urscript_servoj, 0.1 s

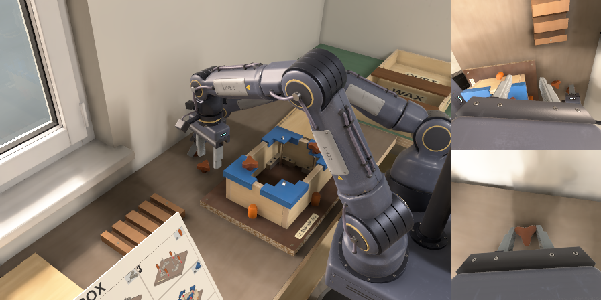R joints -16 78 0 44 -30 41 19, 732 10 14, 43 10 -90, 23 -97 1, 44. L joints -20 31 -17 84 -12 67 87, 516 196 193, 1 0 -100, 97 -22 1, 58. Torso joints 464. Base. Camera -67 907 908, 48 -64 -60, -80 -60 1
servoj([-0.2877, 1.3591, -0.0031, 0.7593, -0.5305, 0.7069, 0.3298]) # right
rq_move(154) # right
servoj([-0.3461, 0.5469, -0.2994, 1.4708, -0.2127, 1.1658, 1.5159]) # left
rq_move(121) # left
set_torso([0.464])
set_base([0.000, 0.000, 0.0000])

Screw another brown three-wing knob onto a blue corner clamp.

servoj([-0.2937, 1.3338, -0.0047, 0.7832, -0.5294, 0.7102, 0.3341]) # right
rq_move(186) # right
servoj([-0.3463, 0.5464, -0.2994, 1.4717, -0.2129, 1.1653, 1.5161]) # left
